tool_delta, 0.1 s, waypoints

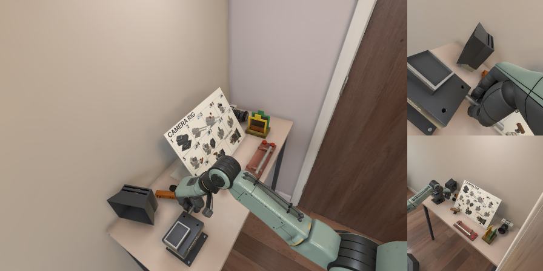R -103 634 371, -1 100 -1, -90 0 43, 3, tips 17 41 147, 26 64 150, 5 62 148, -16 61 145. Base. Camera 704, -6 63 77, 100 10 0

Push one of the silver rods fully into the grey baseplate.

R496500496500499501503t500498501i501502501m500502501r500502501 B500500501
